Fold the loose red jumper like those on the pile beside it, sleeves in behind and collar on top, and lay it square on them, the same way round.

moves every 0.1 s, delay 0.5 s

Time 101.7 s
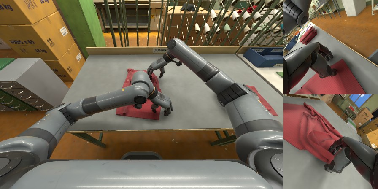C553 R523616374501600499400501496046t516515624i526578625m506578625r485579621e585574300 L523616307503600500402503520039t517482623i526426625m506426625r485426621e415594294 E500553

R501500501
R501500501 Lt500497500
hold
Lt500496500
hold
Lt499496500
Rt501502500i500499500m500499500r500498500 Lt500498500i500501500r500504500
R500501501t501507500i500497500m500498500 L499504501t500493499i500504499m500502499r501506500
Rt500504500i500496500m500496500r500496500 L498504501t500496500i500503500m500504500r500503500
R499500501t501509499i500495500 L497504501t500491499i500504500m500503500r500503500
Rt500501500i500499500 L497504501t500500501i500500501m500501501r500501500
R499500500t500503500i500498500m500499500r500497500 L497504501t500497500i500502500m500501500r500503500
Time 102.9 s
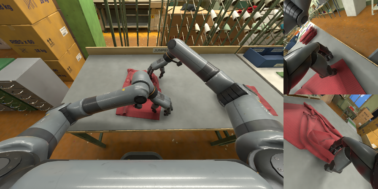C553 R523616374501600499400501496046t516515624i526578625m506578625r485578621e586574300 L523616307503600500402503520038t517481623i526426625m506426625r485426621e415594294 E500553

Rt500511498i499493499m500495499r500495500 L497504500t501488498i499507499m500505499r500504500
Rt500501500i500496500m500496500 L497504501t500498501i500504500m500504500r500502500
Rt500507498i500495499m500497499r500495500 L497503501t500498501i500504500m500505500r500502500
R499500500t500497501i500500501m500499500 L497502501t500498500i500502500m500501500r500504500
Rt500501501i500497500m500496500r500496500 L496503501t501488496i499509497m500505498r500505500
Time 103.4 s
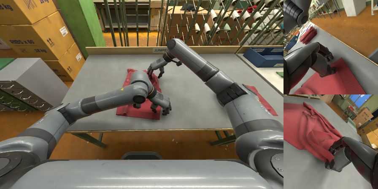C553 R522616374501600499400501496035t517522623i526574625m506574625r485574621e585574300 L522616307503600500402503520029t517475623i526430625m506429625r486432621e414594293 E500553

L496503501t499503501i500501500m500501500r500502500
Rt500502500i500495500m500496500r500496500 L497502500t500494498i500504499m500503499r500503500
R499500500t500501500i500499500m500500501r500496500 L497501500t502484493i499509497m500506498
Rt501514496i499493498m500497499r500496500 L497502500t504470485i499518493m500510496r500503500
Rt503528490i499486495m500492497 L497501500m500509497
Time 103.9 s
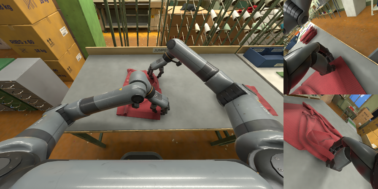C553 R522616374501600499400501496025t517527623i525569625m506570624r486568621e585574300 L520617308503600500402503520013t518465622i525438624m506435624r486437621e412594292 E500553

Rt504536483i498480492m500488495r500498500 L497500500t503480490i499514494r500502500
R499500500t503526487i499485494r500498500 L497500501i499515494m500506499r500503500
Ri499485494m500493498r500497500 L497500501t504484491i499516493r500503500
Rt504521489i499484494 L497500501t504483491i499517493m500507498r500503500
Rt505522488i499483494m500493498r500497500 Lt504482490i499518493m500507498r500503500
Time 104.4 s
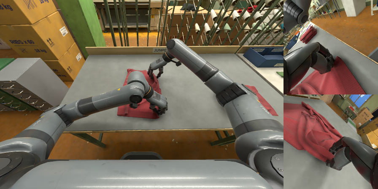C553 R522616374501600499400501496005t518540620i525559623m506564623r486562621e585574300 L519617308503600499402504520000t517449616i524444622m506443621r486441621e411594291 E500553

Ri499482493m500492497r500497500
Rt505523487m500491497 Lt505480489i498519492m500508497r500502500
Rt505524487i498481492r500498500 L500501500r500502500
R499500500m500491497 Lt505479488m500508497
Rr500498500 Li498520491r500502500
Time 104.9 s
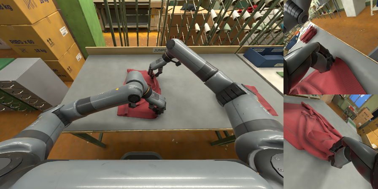C553 R521616374501600499400501496000t517546619i525559623m506559623r486559621e585574300 L518617308504600499402504520000t517449617i524444623m506445622r487445621e410594291 E500553

Rt505525486i498480491m500490496 Lt505478487m500509496
hold
Rt505526486 Lr500501500
Rr500499500 Li498520490m500509496r500501500
Rm500490496
Ri498479491
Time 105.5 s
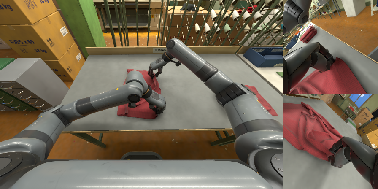C553 R521616374501600499400501496000t516546619i525558624m506558623r487555621e584574301 L518617308504600499402504520000t517450618i524445624m506446623r487448621e410594291 E500553

hold
R500500499t505526485m500489495r500499500
Rm500489495
Ri498479490
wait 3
R499499500 L499500500
R499498501 L499499500
R499496502500500499500 L499497500
R499494503 L499494500500500499500t505477487
R498494503500500499500 L499493500
R498493503500500499500 L498493500t505477486i498521490r500501500
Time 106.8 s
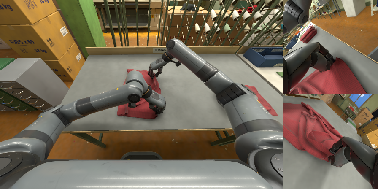C553 R521616374501600499400501496000t516546620i524558624m506558624r487553621e585574300 L518617308504600499402504520000t516450618i524445624m506446623r487449621e410594291 E500553

R498493502501500498500 L498493500m500509496
R499494502 L498493500500501499500t506477486
R499496502 L499495500
R499497502 L500497499t506477486
hold
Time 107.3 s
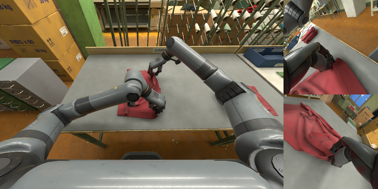C553 R520613375502600499400502496000t516546620i524558624m506558624r487553621e583572302 L517614308504600499402504520000t516449619i524445624m506446623r487449621e409593291 E500553

R500499500 Lr500501500
hold
hold
hold
R500499500500500499500 Lt505479488i498520491
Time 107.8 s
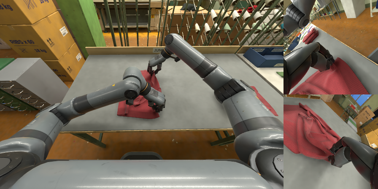C553 R520611376504600500400504496000t516546620i524558624m506558624r487553621e582571303 L516612308505600499402505521000t516449619i524446624m506447623r487450621e409592292 E500553

R499498501 L501500500500499500500t504483490i499517492m500506497r500498500
R498497502 L502499501t503491495i499512495m500503499r500496500
R498496503500500499500 L503499501t501505501i500502499m500498501r499494500
R498495503 L503500501500500501500t500519503i501493501m500491502r499492500
R497494504500501498500 L504500501t499517503i500495501m500493502
R496493505 L505499502t499520503i501490501m500489502r499491500
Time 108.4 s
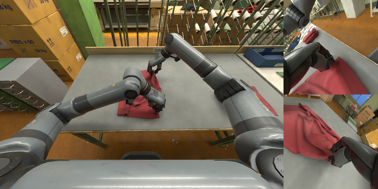C553 R520611376504600500400504496000t516546620i524558624m506558624r487553621e582570303 L516612308505600499402505520000t516449619i524445625m506447623r487451621e409592292 E500553

R495493505500501498500 L505499502500499500500t499509502i500495501m500496501r500495500
R496493505500501498500 L504500502500499501500t500509501i501492500m500492500r499492500
R496492505500501498500 L504499502500499501500t501503501i500497500m500497500r500496500
R496493505 L505499502t501507500i501493499m500493499r499492500
R496493505500500498500 L505499502501499501500t501502500i500499499m500499499r500498500
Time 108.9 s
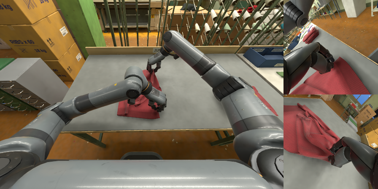C553 R519608379507600500400507497000t516546620i524558624m506558624r487553621e579568305 L518611309504600499402504520008t516464621i525440625m506440625r486442621e411592293 E500553

R496493505500501498500 L504500502t500506500i501494499m500494499r499494500
R496493504501501498500 L504500502t501502501i500499500m500498500r500498500
R497495503 L504500501t500507501i501493500m500493500r499492500
R498496503 L503499500500499500500t500502501i500498500m500497500r500497500
R498496503 L502499500t500505500i501494500m500494500r499494500
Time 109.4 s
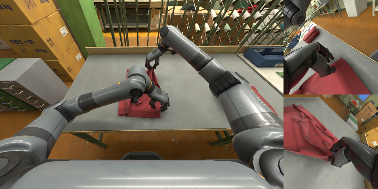C553 R517604381510600500400510498000t516546620i524558624m506558624r487553621e575565308 L521611310503600499402503518028t516475623i526431625m506432625r486432621e414591295 E500553

R499497501500501499500 L501500501i500497500
R499499500
R500500500500500500500 Lt500502500
hold
hold
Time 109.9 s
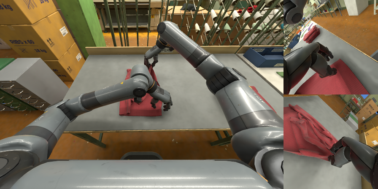C553 R515601384512599500401512499000t516546620i524558624m506558624r487553621e572562309 L523611311502600500401502517039t516481624i526426625m506425625r485425621e416591296 E500553

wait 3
L501499502
L502499506500499501500
L503499511
L504499515500498500500
L506499519500497500500
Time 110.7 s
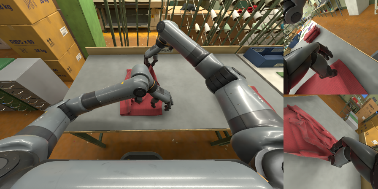C553 R515601384513599500401513499000t516546620i524558624m506558624r487553621e572562309 L523611311502600500401502517046t516484624i526423625m506422625r485422621e416591296 E500553

L507498522500497500500
L507498524500497500500
L507498525500497500500
L507498525500496500500
L507498524501496500500
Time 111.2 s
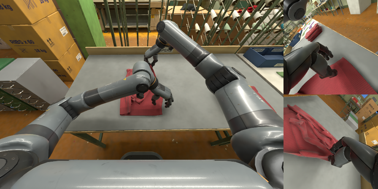C553 R515601384513599500401513499000t516546620i524558624m506558624r487553621e572562309 L525611318501600500401501514046t516484624i526423625m506422625r485422621e419589299 E500553

L506498521501497500500
L505499518500497500500
L504499513500497500500
L503500509501497501500
L502502505
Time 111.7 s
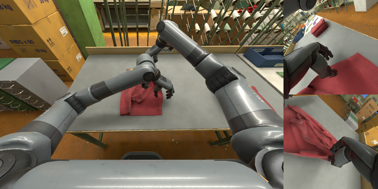C553 R515601384513599500401513499000t516546620i524558624m506558624r487553621e572562309 L529610331501600500400501507046t516484624i526423625m506422625r485422621e425586303 E500553

L501504502500499500500
L501507501500498500500
L501509500500498501500
L501510500
L500510500500499501500
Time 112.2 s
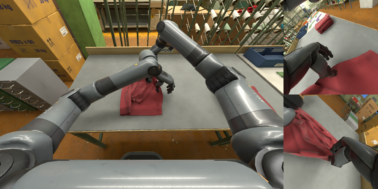C553 R515601384513599500401513499000t516546620i524558624m506558624r487553621e572562309 L531610338500600500400500503046t516484624i526423625m506422625r485422621e429584305 E500553

L500508501
L500505501
L500503500
hold
hold
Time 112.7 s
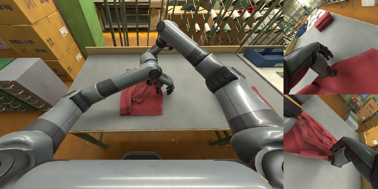C553 R515601384513599500401513499000t516546620i524558624m506558624r487553621e571562309 L532614338498600500400498500046t516484624i526423625m506422625r485422621e429586304 E500553

hold
Lt500499500m500501500
L499501500i500501500r500501500
L499502500500500501500
L499503499t500497500i500503500m500503500r500503500
L499502499t501495500m500502500r501507500
L497502500t501488498i499507499m500503499
L496502500500500500500t502479495i499512497m500506498r500505500
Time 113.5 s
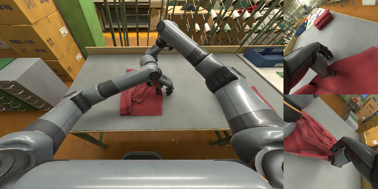C553 R515601384513599500401513499000t516546620i524558624m506558624r487553621e572562309 L532616339498600500400498500045t516484624i526423625m506422625r485422621e429586304 E500553

L496502500t502478494i499514497m500507498r500503500
L497501500t502479494i499513497m500508499r500503500
L498500500t501490498i499507499m500506500r500504500
L497500499500500499500t500499501i500502500r500505500
L497500499t500501501i500502500m500503500r501506500
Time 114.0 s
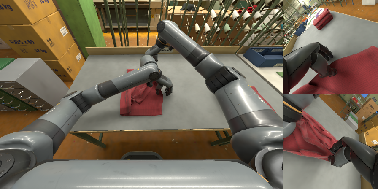C553 R515601384513599500401513499000t516546620i524558624m506558624r487553621e572562309 L531616339498600500400498500034t517477623i526427624m506425624r485429621e429587303 E500553

L497500500t499501501i500502500m500503500r501506500
L497500500t500499500i500503500m500503500
L497500500t500496500i500504500m500503500r500503500
L497500500t501493498i500506499m500504500r500502500
L497500500t501490496i499508498m500505499r500502500
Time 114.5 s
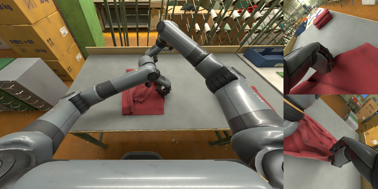C553 R515601384512599500401512499000t516546620i524558624m506558624r487553621e571562309 L529617339499600500400499500003t519457619i525440622m506435623r486434621e427587303 E500553

L497500500500500499500t501487494i499511496m500506498r500503500
L496500500m500505499r500503500
L496500500t502483493i499513495m500505499r500503500
L497500500t503479489i499516493m500506498
L497500500t504477488i499518493m500507497r500502500
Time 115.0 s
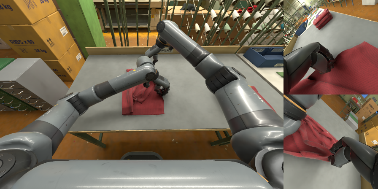C553 R515601384513599500401513499000t516546620i524558624m506558624r487553621e572562309 L528617339499600500400499500000t518457620i525442623m506440623r486440621e426587302 E500553

L497500500t504476487i498520492
L497500499m500508497
Lt504474486i498521491r500502500
Lm500509496r500502500
Lt504473485i498522490r500502500
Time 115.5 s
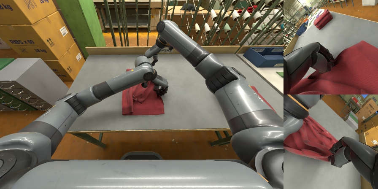C553 R515601384513599500401513499000t516546620i524558624m506558624r487553621e572562309 L526617339500600500400500500000t518455619i525442623m506443623r487444621e424588302 E500553

Lm500510496r500502500
hold
hold
L500499500
L499497500500500499500t505472484
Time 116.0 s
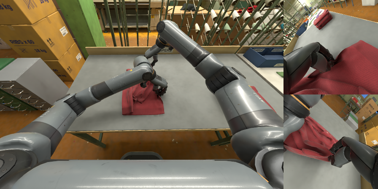C553 R515601384513599500401513499000t516546620i524558624m506558624r487553621e572562309 L525617339500600500400500500000t517455620i524442624m506444623r487447621e423588301 E500553

R500500501500500499500 L498494500
R499500501 L497492499i498523490
L497490499m500510495r500501500
R499499500 L497489499500500499500
R499499500500500499500 L497490499i498523489
R499500501 L496492499m500511495
R498500501500500499500 L494492499500500499500
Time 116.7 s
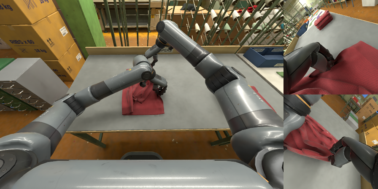C553 R515601384513599500401513499000t516546620i524558624m506558624r487553621e571562310 L524614338501600500400501500000t517455620i524442624m506444624r487448621e422587301 E500553

R497500501500500499500 L492493499
R496501501500500499500 L490495498500500499500t505471484
R496502501500500499500 L489495498500500498500r500501500
R495502501500500499500 L488494498500500498500
R494501501500500499500 L488495498500500498500t505471483i498524489
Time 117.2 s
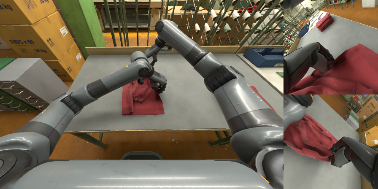C553 R514601384515599500401515499000t516546620i524558624m506558624r487553621e570561310 L522609338502600500400502500000t517455620i524443625m506445624r487449621e420586301 E500553

R495501502500500499500 L489495498
R496501502501500499500 L490497498500500499500
R497501501501500499500 L493498498500500499500
R498500500 L495498499
hold
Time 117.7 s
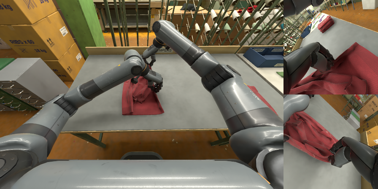C553 R512602385516599499401516499000t516546620i524558624m506558624r487553621e567561311 L516606337505600500400505500000t517454621i524442625m506444624r487450621e414587299 E500553

hold
hold
hold
hold
hold
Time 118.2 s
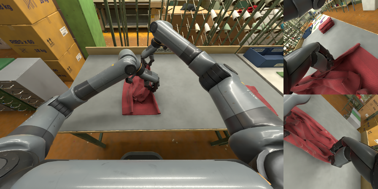C553 R510602386518598500402518499000t516546620i524558624m506558624r487553621e565560311 L513605337507600500400507499000t517454621i524443625m506444624r487450621e411587297 E500553

R498501500 L498500500500500499500
R496502500500500499500 L496501500
R494503501500500498500 L494502499500500499500
R493504501500500497500 L492502499500500498500
R491504501500500497500 L491502500500500498500
R490504501500500497500 L491503499500500498500
R492505501500500497500 L492503499500500498500
R493506501500500497500 L492503499500500498500
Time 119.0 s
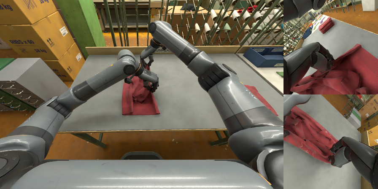C553 R509603386519598500402519499000t516546620i524558624m506558624r487553621e563560312 L511606336508600500400508500000t517454621i524443625m506444624r487450621e410587296 E500553

R494506501501500498500 L493504500500500498500
R494506500501500498500 L495504500500500498500
R495507500500500498500 L496504499
R495508501500500498500 L496504499500500498500
R495508501500500498500 L496505500
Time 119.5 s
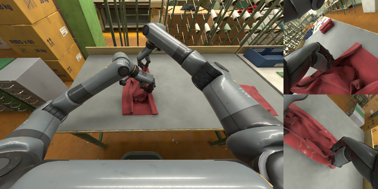C553 R505606387525597499403525499000t516546620i524558624m506558624r487553621e557559313 L507607336512599500401512500000t517454621i524443625m506444624r487450621e406589292 E500553

R495508500500500498500 L495505500500499499500
R495507500500500498500 L496504500500500499500
R497506500501500498500 L498503499500500498500
R498504500 L498503499
R499503500500500499500
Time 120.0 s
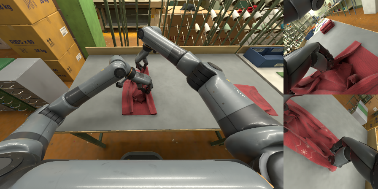C553 R502610387528596500404528499000t516546620i524558624m506558624r487553621e552560313 L505610336515599500401515500000t517454621i524443625m506444624r487450621e403591289 E500553

R499502500
L500500500
hold
hold
hold
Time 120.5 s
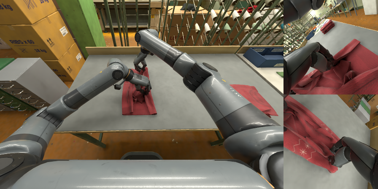C553 R500613387531595500405531499000t516546620i524558624m506558624r487553621e549560313 L503611336517598500402517499000t517454621i524443625m506444624r487450621e402592287 E500553

R501500500
R503500500 L501501500
R505501500 L502502500
R506501500 L503502500
R506501500 L502502500
R506501500 L502502500
R505501500 L502502499
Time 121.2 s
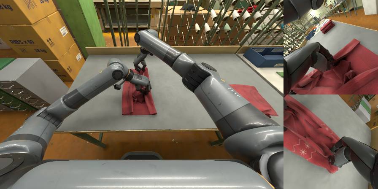C553 R501613387531595500405531499000t516546620i524558624m506558624r487553621e550560313 L503612336517598500402517499000t517454621i524443625m506444624r487450621e402592287 E500553

R503501500
L500501500
R499500500i498479491
R497500500t504519491i499484494m500491497r500501500 L498500500t503480490i499518492m500508496r500498500
R496499500t502501499i500495498m500498499r500505500 L497500499t501496499i499507497m500502499r500495500
